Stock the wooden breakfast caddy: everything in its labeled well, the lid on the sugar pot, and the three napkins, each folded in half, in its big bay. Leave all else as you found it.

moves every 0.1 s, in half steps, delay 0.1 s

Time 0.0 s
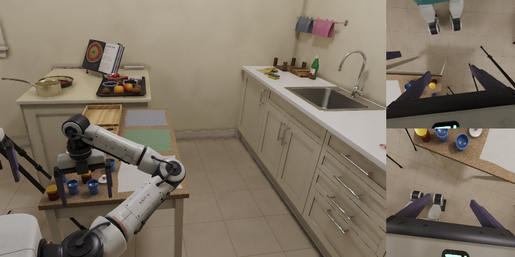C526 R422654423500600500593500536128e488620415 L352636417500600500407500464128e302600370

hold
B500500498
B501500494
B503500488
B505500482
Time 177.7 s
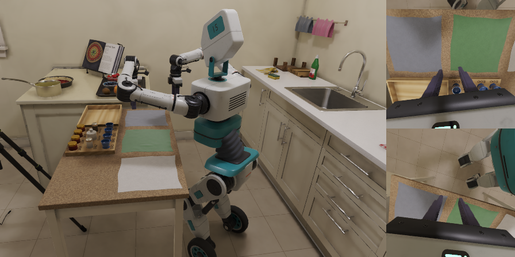C526 R481649640500600500532500405050e536577691 L420648620500600500532500405050e429600549

B500500473
R500500502 L501500504 B500500459
B500500448
R502500502 L500500502500502500500 B500500439
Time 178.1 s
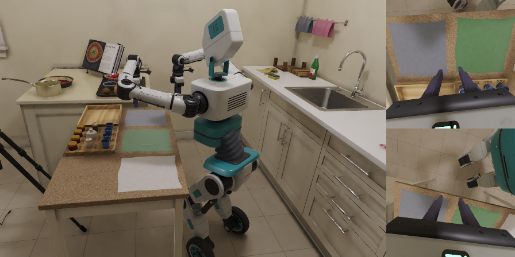C526 R485649646500600500525500403050e545577692 L423649631500600500524500403050e426600558

R502500502 B500500432
R500500502500502500500 L502500502 B499500429
B499500429
B500500431
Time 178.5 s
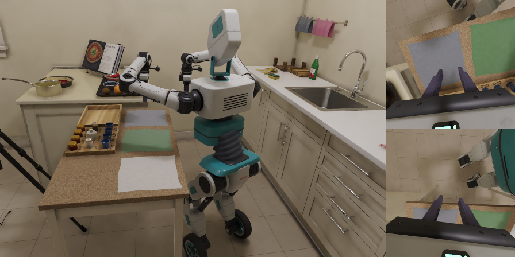C526 R499649659500600500504500400050e566577692 L435649656500600500503500400050e423600585

B501500436
B500500445
B500500456
L498498498 B500500468
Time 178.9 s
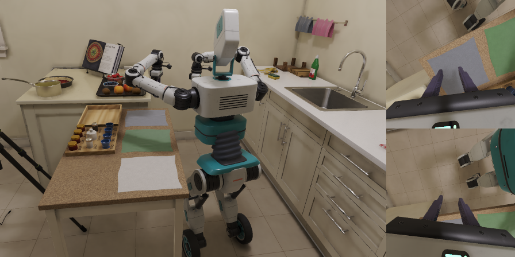C526 R514649668500600500484500401050e587577687 L451649678500600499484499401050e425600610

R498500498 L498500498 B500500481
B502500494
L498500498 B511500500
L498500498500498500500 B524500501
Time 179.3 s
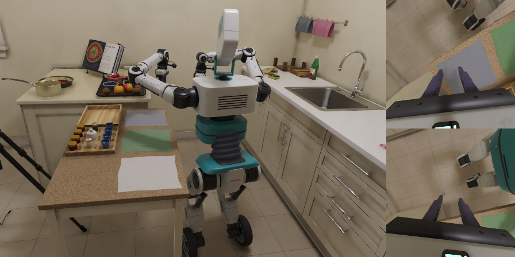C526 R519649670500600500477500403050e593577685 L457648685500600500477500403050e427600619

L498504502 B538500499
B549500499
B556500499
B559500499
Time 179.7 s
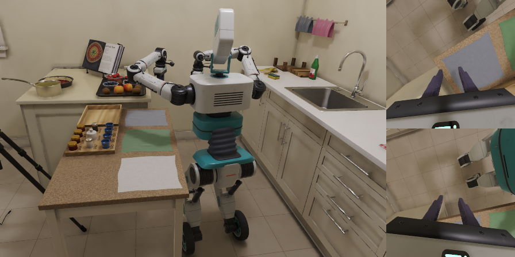C526 R514649684500600501477501403050e588577699 L452648699499600500478500402050e421600633

L500500502 B558500499
B554500499
R500500498500498500500 B546500500
B536500500
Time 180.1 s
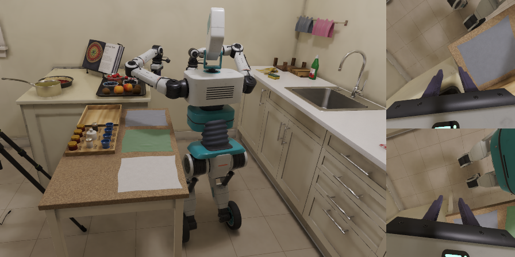C526 R506649709500600500477500403050e580577723 L443649724500600500478499403050e413600658

R500498498500500500500 B523500500
hold
B500500503
B498500507
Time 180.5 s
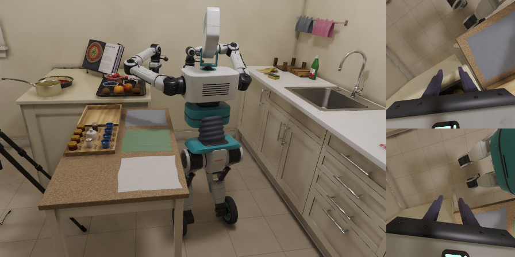C526 R502649720500600500478500403050e576577734 L439649734500600499478499402050e410600668

R500500500 B500500513
B501500519
B501500525
L500500498 B500500530
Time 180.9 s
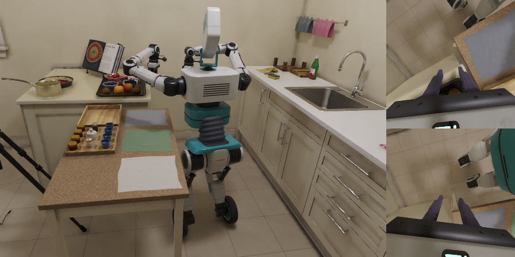C526 R499649718500600500481500402050e572577735 L436649730499600500482500402050e409600663

B500500535
L498500498 B500500540
B500500544
R498500498 B500500549
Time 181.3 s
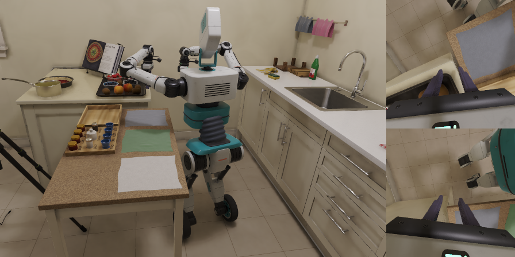C526 R491649713500600500492500400050e562577738 L427649719500600500492500400050e406600649

B500500554
B500500558
B500500562
B500500565
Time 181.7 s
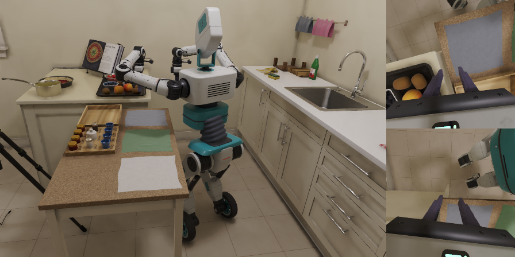C526 R478649705500600500508500400050e544577741 L414649699500600500509500400050e406600627

L500500498 B500500569
B500500572
B500500575
B500500577
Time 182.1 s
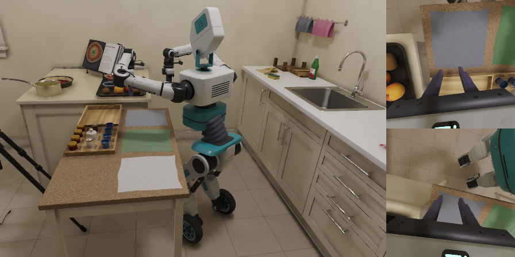C526 R465649691500600500529500404050e522577740 L404649672500600500529500404050e411600600

B500500579
B500500581
B500500582
B500500583
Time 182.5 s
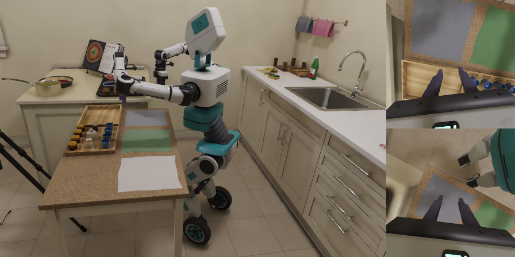C526 R454649672500600500552500414050e497577734 L399649639500600500552500414050e423600571

B500500584
B500500584
B500500584
B500500584
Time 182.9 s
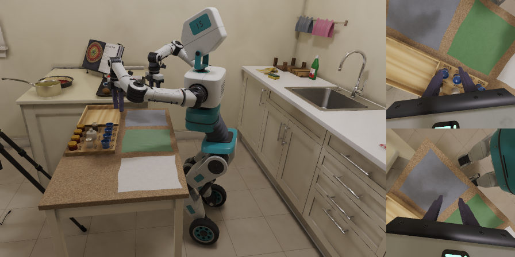C526 R447649650500600500572500430050e473577721 L403649604500600500572500431050e444600544

B500500583
B500500581
B500500580
B500500578
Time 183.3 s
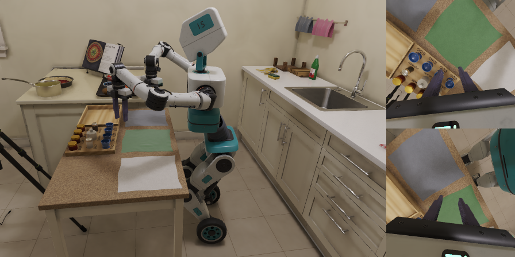C526 R447649627500600500587500451050e453577702 L415649571500600500587500451050e470600524

B500500576
B500500573
B500500570
B500500567
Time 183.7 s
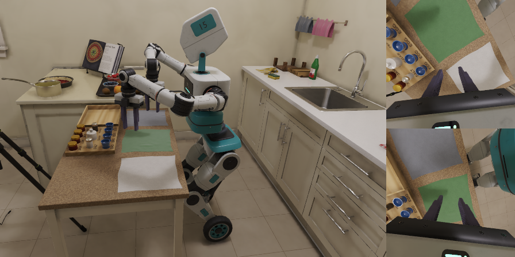C526 R451649606500600500596500473050e440577681 L434649545500600500596500473050e498600511

B500500564
B500500560
B500500555
B500500551
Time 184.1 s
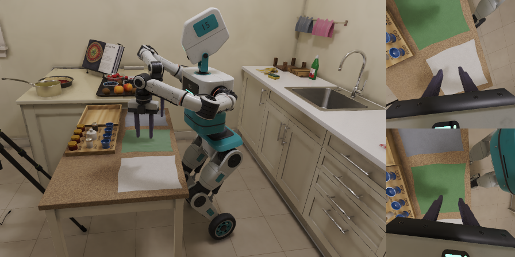C526 R459649590500600500600500493050e433577661 L454649526500600500600500493050e524600506

B500500547
B500500542
L498500502 B500500537
B500500532
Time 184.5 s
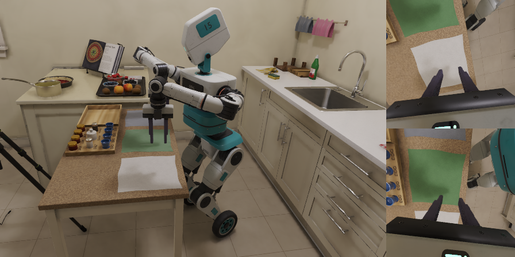C526 R466649580500600500600500507050e431577646 L471649515500600500600500507050e543600506

B500500527
B500500521
R498500502 B500500516
L498500500 B500500511
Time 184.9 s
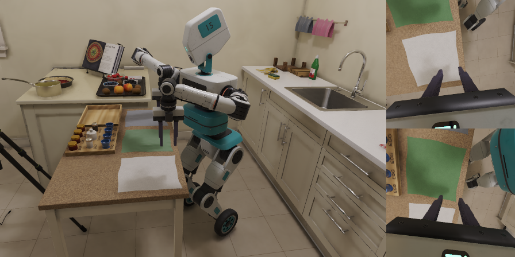C526 R471649574500600500599500516050e430577637 L481649511500600500599500516050e554600507

hold
hold
hold
hold
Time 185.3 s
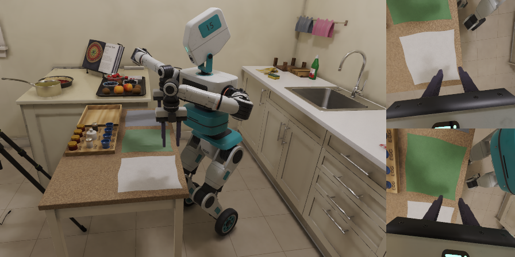C526 R472649573500600500598500518050e430577635 L484649510500600500598500518050e556600508

R497504494 L497504494
R492510487 L492510487
R485520474 L484520478
R479528463 L476528470
